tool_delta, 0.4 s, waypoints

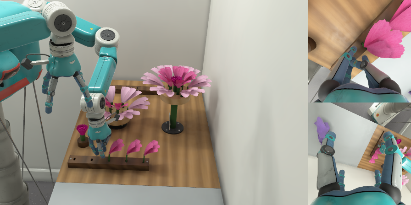R -213 499 838, 0 100 0, 43 0 90, 126, tips 0 -73 123, 72 0 123, 0 72 123, -72 0 123. L -157 874 1078, 13 99 0, 99 -13 -2, 0, tips 0 -21 110, 18 0 130, 0 -24 130, -18 0 130. Base. Camera 946, 2 52 85, 100 -4 0

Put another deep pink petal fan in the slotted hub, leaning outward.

R500500500t500500500i500500500m500500500r500500500 L502520508500499500500t500499500i500500500m500503500r500500500 B500500500
